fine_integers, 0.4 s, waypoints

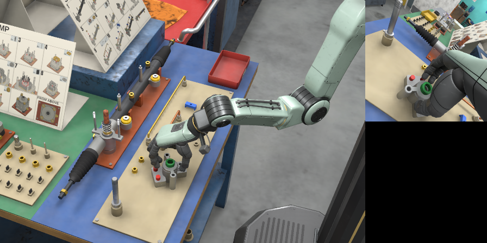R 518 313 970, 0 0 -100, 100 0 0, 56, tips 19 18 149, 31 93 150, 8 93 150, -13 50 73. Camera 276 1249 2034, 16 -72 -68, -96 -26 5
51760,31264,97031,-22240,-22159,-37,5564,1909,1783,14852,3076,9259,15008,753,9256,14989,-1349,4959,7251

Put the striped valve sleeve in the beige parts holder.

52698,31009,102918,-22078,-22276,-6,5802,1918,1675,14848,3074,9515,15004,854,9461,14989,-1350,4813,7880
